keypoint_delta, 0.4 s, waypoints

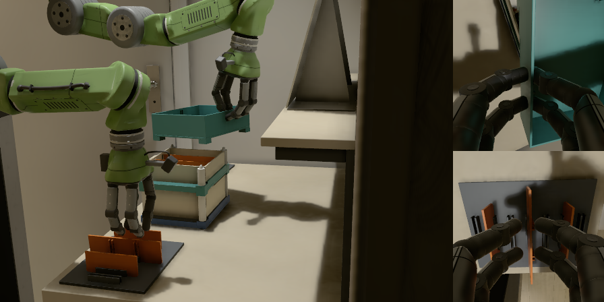R -177 371 906, 0 100 0, -26 0 -97, 13, tips 18 -14 147, 18 15 147, -18 14 146, -18 -14 147. L 6 221 1204, -20 98 9, -80 -21 57, 0, tips 19 6 146, 18 -6 145, -18 -6 146, -18 7 146. Base. Camera 447, -1 25 97, 100 2 0

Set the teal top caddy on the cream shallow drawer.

R500500500499500496501500504t500500500i500500500m500500500r500500500 L481511462484495493488497502t500473483i500534476m500534478r500464473 B500500500
